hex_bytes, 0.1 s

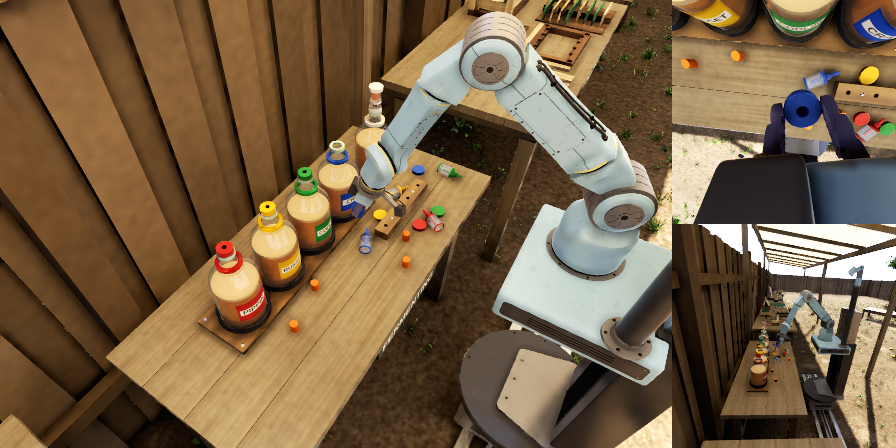R 30 831 805, -32 94 10, 29 0 96, 36. Base. Camera 1050, -2 74 67, 100 3 0

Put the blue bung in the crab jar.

8AC8DF7A07F280082EB32800800800
